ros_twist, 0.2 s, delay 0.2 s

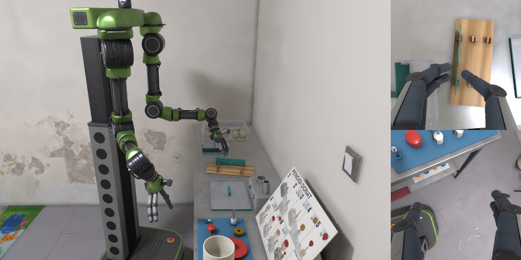R 321 -439 917, 32 -28 -91, -16 -96 24, 126, tips 0 -75 146, 12 74 147, -12 74 147. L 491 233 900, 42 8 -90, 4 -100 -6, 20, tips 0 19 145, 12 -17 146, -12 -18 146. Base. Camera 693 -1421 1672, -21 91 -36, 98 22 -1

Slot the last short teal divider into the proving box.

right_twist: {linear: {x: 0.000, y: 0.000, z: 0.000}, angular: {x: 0.00, y: 0.00, z: 0.00}}
right_gripper: {position: 0.126}
right_thumb: {thumb_x: 0.000, thumb_y: 0.000, thumb_z: 0.000}
right_index: {index_x: 0.000, index_y: 0.000, index_z: 0.000}
right_middle: {middle_x: 0.000, middle_y: 0.000, middle_z: 0.000}
left_twist: {linear: {x: 0.000, y: 0.000, z: 0.000}, angular: {x: 0.00, y: 0.00, z: 0.00}}
left_gripper: {position: 0.019}
left_thumb: {thumb_x: 0.000, thumb_y: 0.000, thumb_z: 0.000}
left_index: {index_x: 0.000, index_y: 0.000, index_z: 0.000}
left_middle: {middle_x: 0.000, middle_y: 0.000, middle_z: 0.000}
cmd_vel: {linear: {x: 0.000, y: 0.000}, angular: {z: 0.00}}
